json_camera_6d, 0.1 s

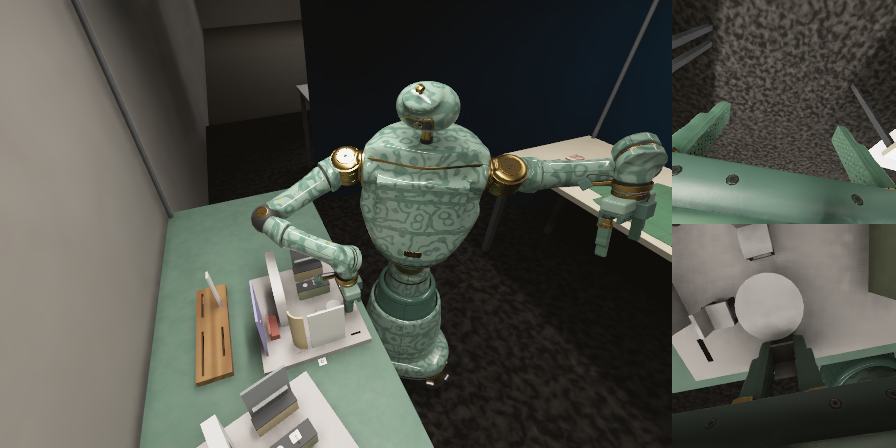R 39 262 1063, 6 78 62, -32 -58 75, 21. L 663 44 772, 15 90 41, 91 -29 30, 110. Base. Camera 908, -5 -79 -62
{"right": {"position": [0.039, 0.262, 1.063], "rotation": [-0.947, 0.238, -0.214, -0.315, -0.576, 0.754], "gripper": 0.021}, "left": {"position": [0.663, 0.044, 0.772], "rotation": [-0.391, -0.327, 0.860, 0.907, -0.294, 0.301], "gripper": 0.110}, "base": [0.000, 0.000, 0.000]}

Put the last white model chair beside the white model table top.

{"right": {"position": [0.040, 0.268, 1.067], "rotation": [-0.947, 0.237, -0.215, -0.315, -0.576, 0.754], "gripper": 0.000}, "left": {"position": [0.663, 0.044, 0.772], "rotation": [-0.391, -0.327, 0.860, 0.907, -0.294, 0.301], "gripper": 0.110}, "base": [0.000, 0.000, 0.000]}
